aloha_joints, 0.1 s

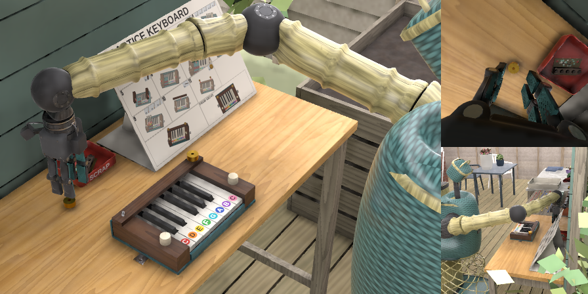R joints 105 -2 83 70 -73 -89 -123, 759 279 70, -1 0 -100, 24 -97 0, 42. Torso joints 429. Camera -189 1018 1049, 47 -64 -61, -80 -60 0
[1.828, -0.041, 1.455, 1.216, -1.276, -1.550, -2.150, 0.38, 0.429]

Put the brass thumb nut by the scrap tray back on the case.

[1.806, -0.054, 1.466, 1.198, -1.305, -1.549, -2.361, 0.38, 0.429]
